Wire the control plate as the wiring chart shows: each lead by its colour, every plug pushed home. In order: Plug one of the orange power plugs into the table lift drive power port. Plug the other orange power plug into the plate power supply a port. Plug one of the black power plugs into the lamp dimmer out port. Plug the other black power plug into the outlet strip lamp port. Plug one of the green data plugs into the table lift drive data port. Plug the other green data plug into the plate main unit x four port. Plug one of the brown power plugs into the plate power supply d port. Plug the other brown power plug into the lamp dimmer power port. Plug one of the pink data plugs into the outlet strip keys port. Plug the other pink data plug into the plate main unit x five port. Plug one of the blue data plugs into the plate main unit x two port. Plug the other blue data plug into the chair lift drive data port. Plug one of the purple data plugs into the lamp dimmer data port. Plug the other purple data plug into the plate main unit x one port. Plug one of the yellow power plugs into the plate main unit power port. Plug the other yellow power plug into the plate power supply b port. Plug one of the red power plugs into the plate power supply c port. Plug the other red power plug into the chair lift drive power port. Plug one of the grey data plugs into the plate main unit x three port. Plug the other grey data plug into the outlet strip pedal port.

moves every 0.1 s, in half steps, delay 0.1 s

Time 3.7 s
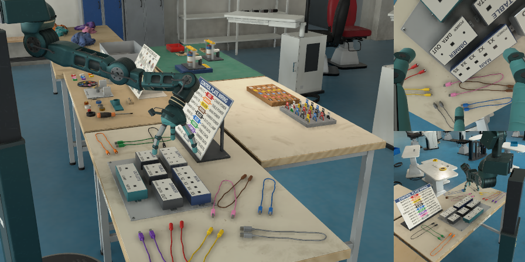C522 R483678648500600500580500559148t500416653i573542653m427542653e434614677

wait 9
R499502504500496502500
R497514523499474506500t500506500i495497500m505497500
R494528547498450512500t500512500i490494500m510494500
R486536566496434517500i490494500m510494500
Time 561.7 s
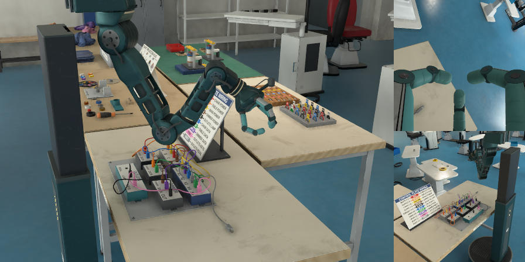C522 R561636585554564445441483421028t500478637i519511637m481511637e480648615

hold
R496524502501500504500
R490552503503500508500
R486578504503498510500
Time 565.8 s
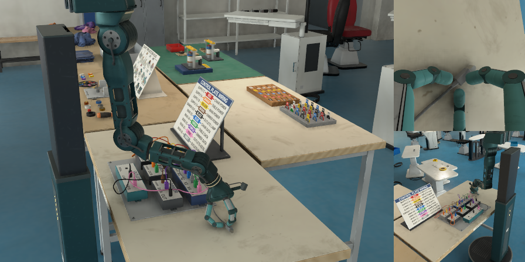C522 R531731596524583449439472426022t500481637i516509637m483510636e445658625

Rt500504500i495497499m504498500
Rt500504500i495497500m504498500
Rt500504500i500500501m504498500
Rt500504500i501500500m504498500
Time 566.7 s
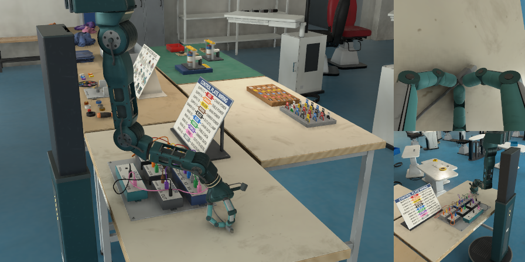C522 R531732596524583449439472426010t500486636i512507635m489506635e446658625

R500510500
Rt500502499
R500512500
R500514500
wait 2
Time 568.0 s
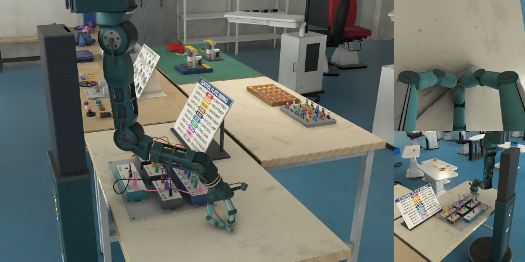C522 R531731596524583449439472426007t500487635i510506634m490506635e445658625

R498460500
R498476500
Rt500504498i497498499m504497497
Rt500503499i499499500m504498498
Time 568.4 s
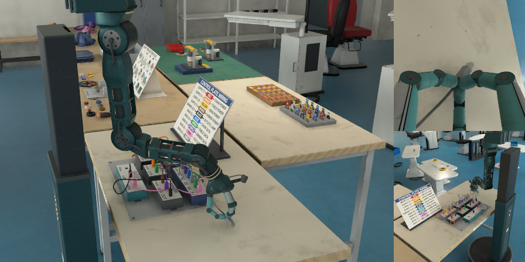C522 R531724596524583449439472426004t500488635i507504634m491505635e443658626

R502500500m503498498
Rt500503499i499499500m505497498
Rt500504498i498499499m506497496
R505496509494486503500t500505497i497498498m507496495
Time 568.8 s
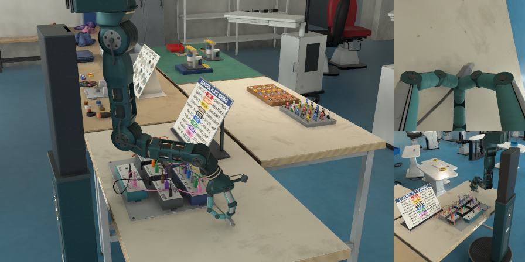C522 R531724596524583449439472426003t500489636i506503633m491505636e443658626

R515488526483462506500i496498498
R523484541473442509500t500505497
R527484553467432512500t500506496i496498497m508495494
R529484557465428512500t500507496i495497497m509495494
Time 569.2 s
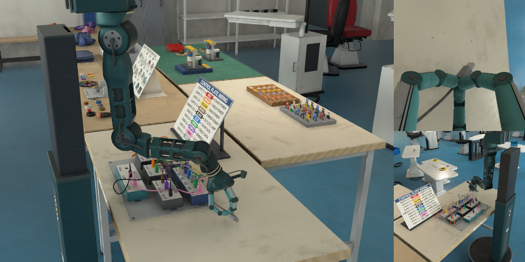C522 R534721600533578447459461417002t500489636i506503634m491505636e443658626

R528486561467428512500t500508495i494496495m510494492
R526490563469428512500
R524492565469428510500i493496495m511494492
R523494568469428510500
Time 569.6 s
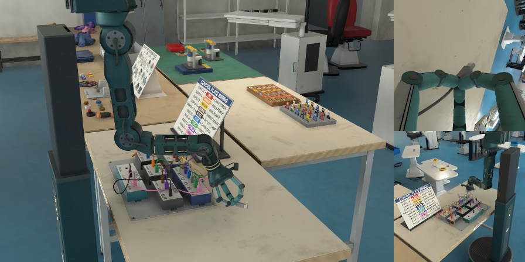C522 R541718613554569452507439421001t500490636i505503634m491505636e445658626

R521494570467426512500
R519494570467426512500
R515496571469428512500
R511496571469428510500
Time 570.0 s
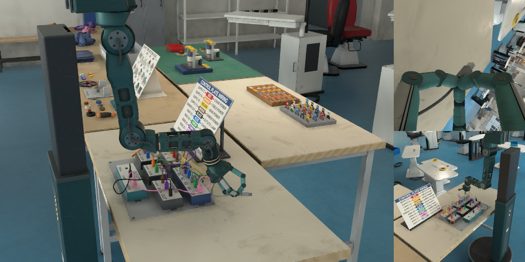C522 R545717628570564470547426453001t500490637i505503634m491505637e448658627

R507496570469426510500
R503496570469426512500
R501496570469426512500
R495496571470428514500
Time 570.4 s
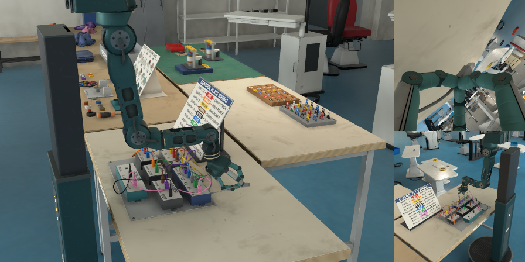C522 R547716644575566494566425501001t500490637i505503634m491505637e452658629

R491496570468428514500
R486496568468426514500
R480496567470426514500
R474496566470428514500
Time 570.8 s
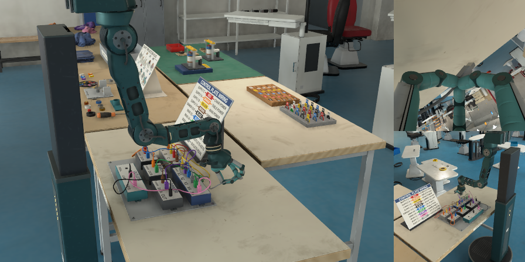C522 R545715659565574516558437552001t500490637i505503634m491505637e457657633

R470496564470428514500
R464498563470426514500t500507495i494497496m510494493
R459498560468426514500t500507496i495497497m509495494
R453500556468428514500t500506496i496498497m508495494
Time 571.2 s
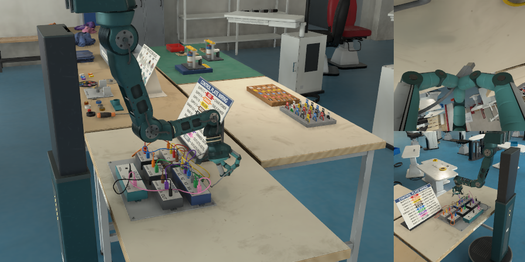C522 R538715673545585528525458587001t500490637i505503634m491505637e460656638

R448498555468428516500
R444498551468428516500t500507496i495497497
R442498548468428516500
R441500544468428514500
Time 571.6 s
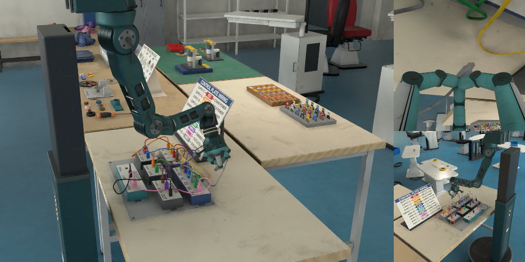C522 R527715684521595524479481596001t500490637i505503634m491505637e461654644

R441500540468426514500
R448502533471434514500
R459506523477448511500
R471514514485466506500
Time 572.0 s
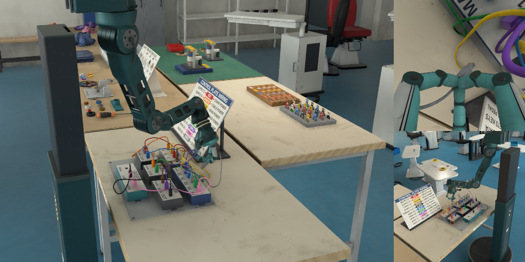C522 R514715692503600507435497576001t500490637i505503635m491505637e460653650

R484522504494484503500
R490518497
R487506494
R483492496
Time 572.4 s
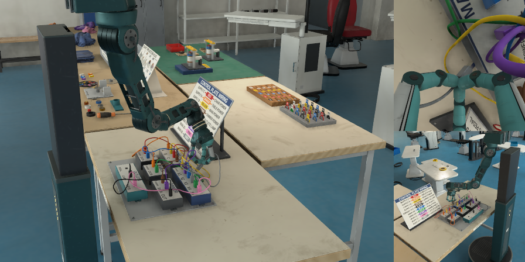C522 R510719693500600500424500565001t500490637i505503635m491505637e458653651

R481484494500500500500
R479480493
R477482491
R474486489
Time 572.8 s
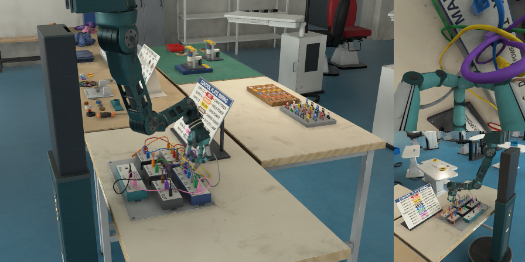C522 R506716692500600500424500565001t500490637i505503635m491505637e456654649

R472490489
R475494491t500505497i497499498m507496496
R479498493
R487496496
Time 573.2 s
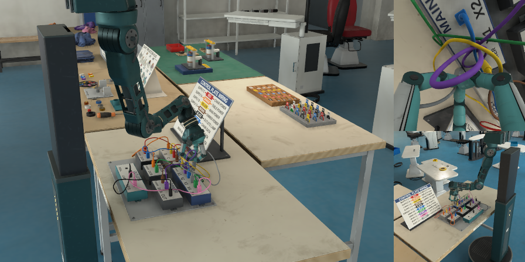C522 R500714690500600500424500565001t500490637i505503635m491505637e452656645

R494490497
R500482500m507496495
R502474502
R502478502
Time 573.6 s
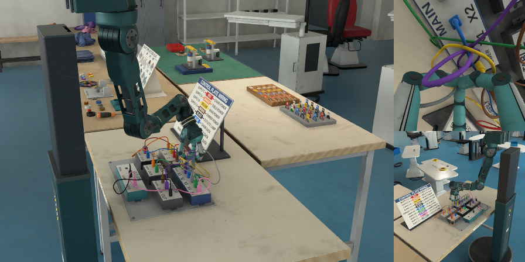C522 R499712690500600500424500565001t500490638i505503635m491505638e452656644

R502488500
R502496500498500500500
hold
hold
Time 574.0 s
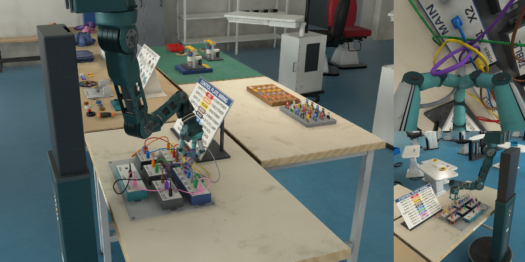C522 R499709690500600500424500565001t500490638i505503635m491505638e452656645

hold
R493474505503492496500t500506496m507496495
R485444510507482491500i496498497
R473418513509470489500
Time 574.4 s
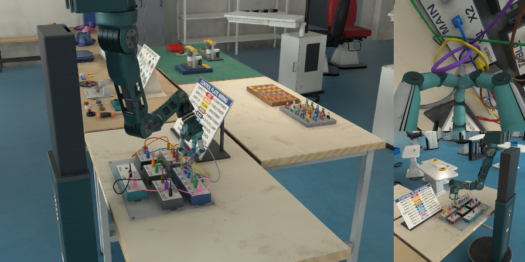C522 R499707690501600500423500563001t500490638i505503635m491505638e452656644

R462402515510464487500t500507495i495497496m509495493
R443390515512456484500i494496495m510494493
R427388513514450484500t500509494i493496494m511494491
R406398510514444486500t500509493i492495493m512493490
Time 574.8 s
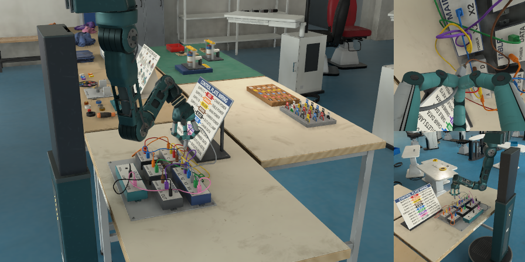C522 R491687693510599509409505542000t500490637i505503635m492505637e447657640

R390422504515440488500t500510492i490494492m513492489
R375460498511436491500t500511492i490494491
R368500495505436493500
R374544492498440496500
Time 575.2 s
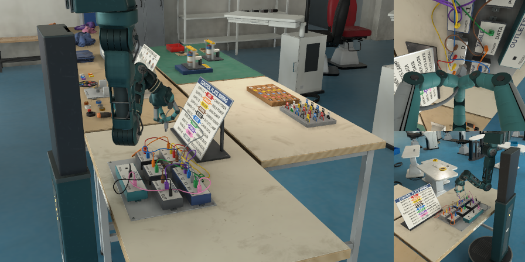C522 R469671695512596524401512502000t500490637i505503635m492505637e441658630

R386576490494446499500
R401600486494452501500
R415608485494458501500
R430606485494464501500
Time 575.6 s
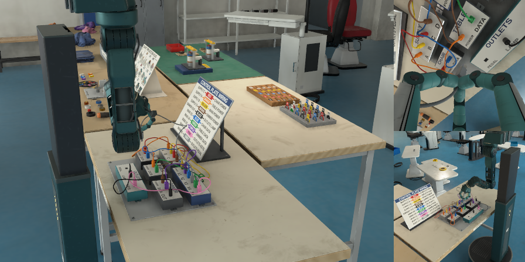C522 R445684693506597525408515464000t500490637i505503635m492505637e445658615

R442594485496470501500
R456576487498478502500
R470556490498484502500
R483540494
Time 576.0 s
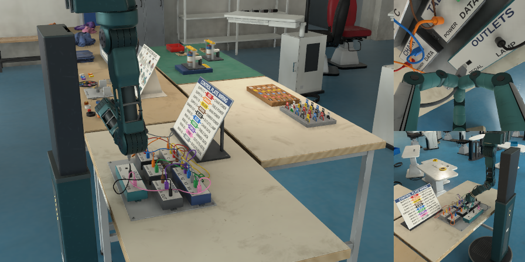C522 R433703690501597522418514444000t500490637i505503635m492505637e451656610

R494526499500496502500t500508494i493496494m510494492
R500514500
hold
hold
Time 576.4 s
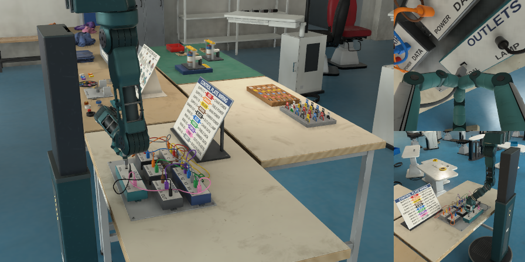C522 R430709689499598522421513441000t500490637i505503635m492505637e452656609

hold
R500498500506502501500t500510493i491495492m513492490
R500496500510504501500t500511492i490494491m514492489
R500500498
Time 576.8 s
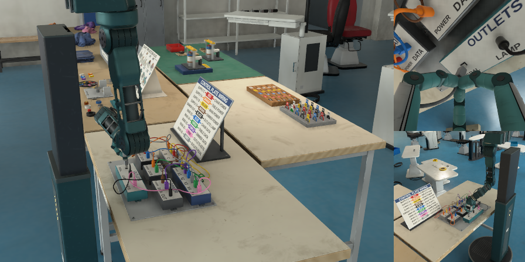C522 R431709689499597525420514442000t500490637i505503635m492505637e452656609

R500504500502502500500
hold
hold
R500500500
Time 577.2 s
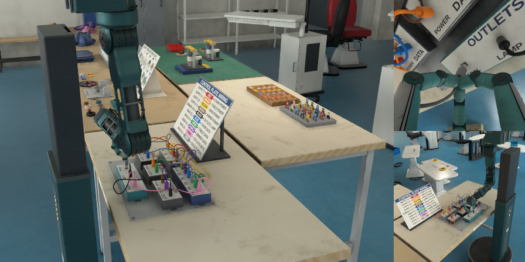C522 R431710689499596527419515443000t500490637i505503635m492505637e453656608

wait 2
R500502498
R500504498
R500506500
R500506500
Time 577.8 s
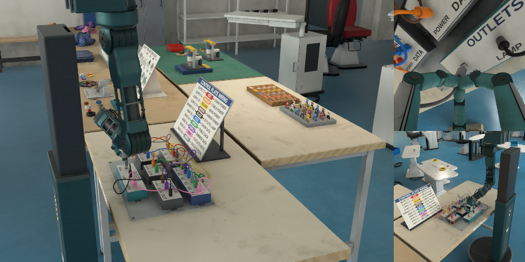C522 R431710689499596527419515443000t500490637i505503635m492505637e453656608

R500506500
R500506500
R500508500
R500508500498500500500
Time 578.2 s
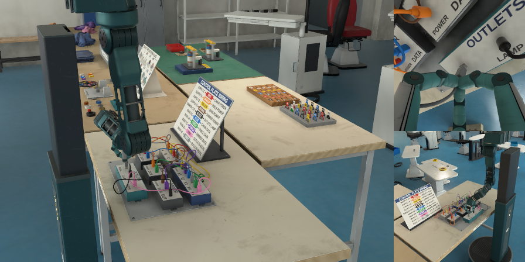C522 R431711689499596527419515443000t500490637i505503635m492505637e453656608

R500508500490500499500i489494491m515492488
R500508502480500501500t500513491i488493489m516491486
R502508502474500499500t500514489i486492487m518490484
R502510502474500499500i485492486m518489483
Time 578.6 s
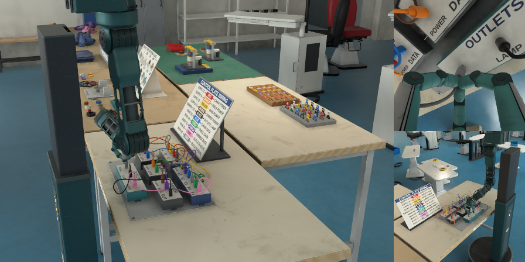C522 R430712689499598520419511442000t500491637i505503635m492505637e451656610

R502512500473500497500
R502512498473500497500
R501512496482500498500
hold
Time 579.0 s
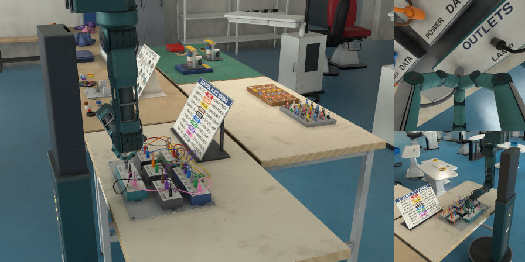C522 R431713689500600503419502441000t500491637i505503635m491505637e445658618

hold
hold
R501510496496500501500t500516487i483490483m521488480
R503514494t500517486i483490482
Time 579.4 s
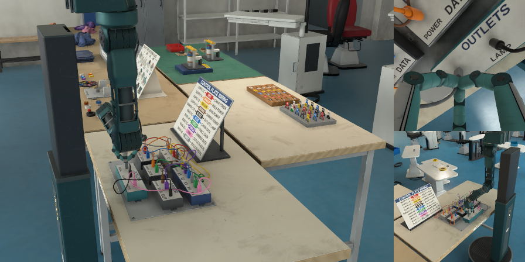C522 R431714689500600500419500441000t500491637i505503635m492505637e445658619

R503518494496500499500m522488479
R505520491
R507524489494500497500t500517487
R507526489
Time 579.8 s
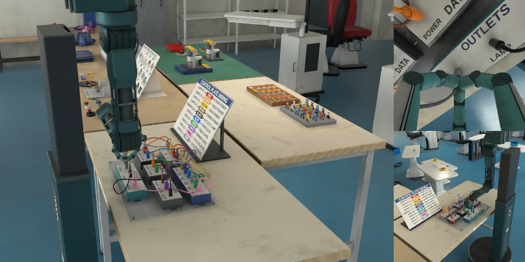C522 R431714689501600500419500441000t500491636i505503635m491505637e444658619

R507528489
hold
hold
R503514494498500500500t500517488i483490484m521488481
R502502498500500500500t500510492i489494490m515491487
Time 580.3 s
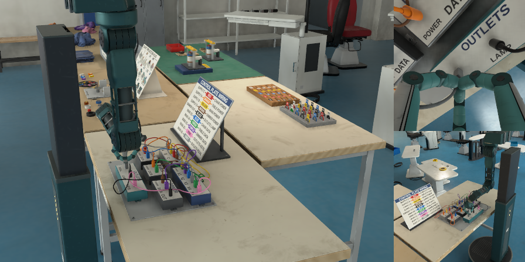C522 R431714689501600499419501441000t500490636i505503634m491505636e444658620

R500500498t500498498i503502498m501499496
R500500500t500489500i513507502m491505500
R500498500t500487500i514508502m489506500
R500488500t500487502m488507502
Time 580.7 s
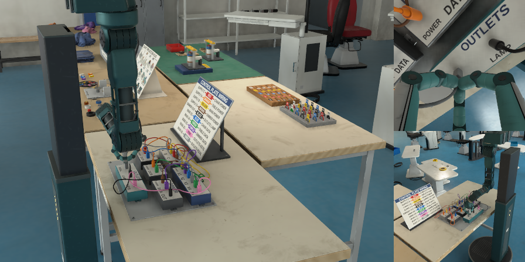C522 R431714689501600499419501441005t500488635i507504633m490506635e445658619

R500468500t500492501m494503501
R500448500t500495500m499501500
R500430502
R506426499t500499500
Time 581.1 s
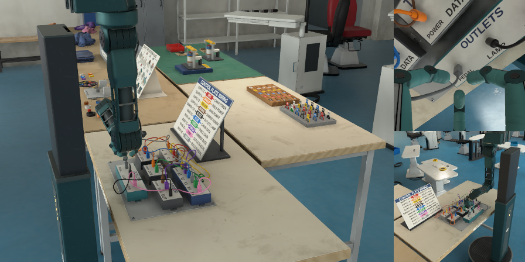C522 R431708689501600500419501441030t500475637i519511636m480511636e444658620

R537434491498504502500t500501500
R572450481497510504500t500499500i504502500m497502500
R603458469497514504500t500494500i509505500m492505500
R618462459499514504500t500490505i513507507m487507507
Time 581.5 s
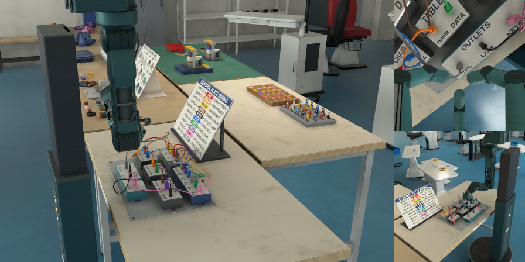C522 R438694687499600499417499444031t500474636i519511636m481511636e444658619

R623466454498516502500t500487512i515509514m485509514
R625468450498516498500t500483515i516509515m484509515
R624470448499516496500t500482511i516509510m484509510
R622472446501516496500t500481505i515509504m485509504
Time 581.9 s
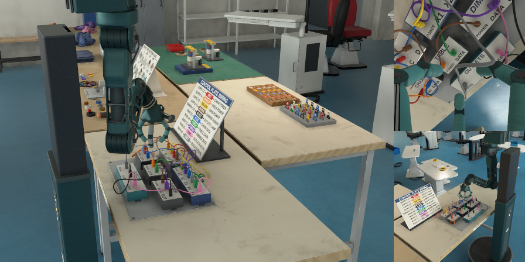C522 R463687678496600498412495453067t500459647i536521649m464521649e439657613

R612474447501516496500t500485501i514508501m486508501
R603478451501514494500t500490500i511507500
R585482457501510494500t500494500i509505499
R564486466501506496500i503502499
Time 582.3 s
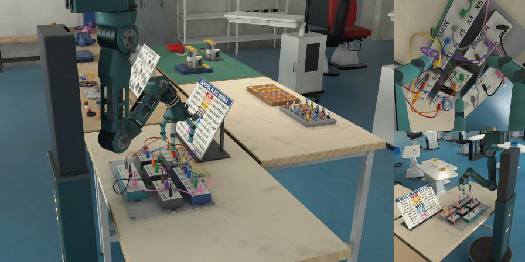C522 R487681667498600499407498463105t500439653i553531653m447530653e434658619

R534492480502504498500t500499500i500500499
R511498493i498499500
hold
hold
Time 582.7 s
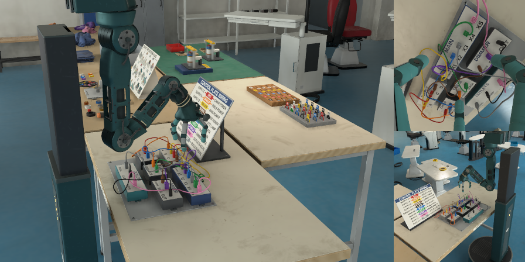C522 R495679662499600501406500467110t500437653i556532652m446531653e436658622

hold
hold
hold
hold
